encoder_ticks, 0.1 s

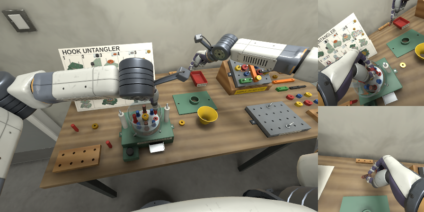R joints 102 55 -108 88 73 -42 72, 691 -292 140, 16 40 -90, 94 -34 2, 1, tips 15 35 124, 17 57 126, 6 45 63, -10 43 56, -22 41 51. L joints 89 16 -79 121 57 -98 101, 440 -58 173, -2 -17 -99, -100 1 2, 2, tips 15 -34 124, 16 -57 125, 7 -45 62, -10 -42 56, -22 -42 51. Torso joints 665. Base. Head -10 49. Camera 127 -15 524, 65 -12 -75, -18 -98 0
3205,2677,818,3052,2880,1572,2867,1,15,35,124,17,57,126,6,45,63,-10,43,56,-22,41,51,3056,2234,1144,3425,2691,931,3203,2,15,-34,124,16,-57,125,7,-45,62,-10,-42,56,-22,-42,51,665,0,0,2048,1929,2601

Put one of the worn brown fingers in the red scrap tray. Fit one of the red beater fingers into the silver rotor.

3153,2709,836,2975,2955,1647,2777,0,17,50,119,19,41,119,6,45,63,-10,43,56,-21,41,51,3029,2236,1117,3430,2653,945,3211,0,17,-49,118,18,-42,120,7,-45,63,-11,-42,56,-21,-41,51,665,0,0,2048,1928,2601
